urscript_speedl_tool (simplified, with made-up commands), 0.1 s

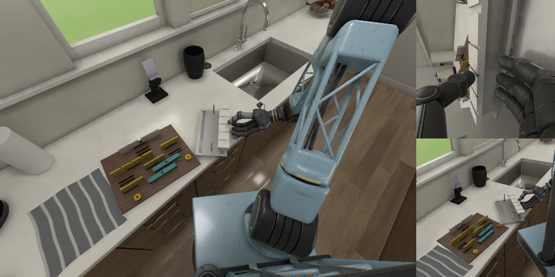R 132 687 541, -91 42 6, 42 91 -3, 34, tips 0 -29 176, 30 27 178, 0 27 178, -30 27 178. Camera 1677, 0 83 56, 100 0 0

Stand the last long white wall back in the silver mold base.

speedl(in_tool([0.000, -0.014, 0.019, 0.00, 0.00, 0.00]), a=5)
rq_move(199)
set_thumb([0.000, 0.000, 0.000])
set_index([0.000, 0.000, 0.000])
set_middle([0.000, 0.000, 0.000])
set_ring([0.000, 0.000, 0.000])
